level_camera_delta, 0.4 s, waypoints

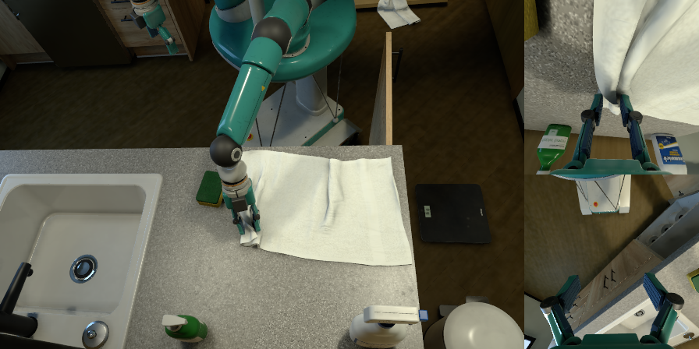R -395 743 876, 0 100 0, 65 0 -76, 96. L -171 919 372, 7 91 -41, 99 0 16, 29. Camera 1821, -13 86 49, 99 15 0

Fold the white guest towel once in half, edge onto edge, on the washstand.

R500500500 L500500500500500500490
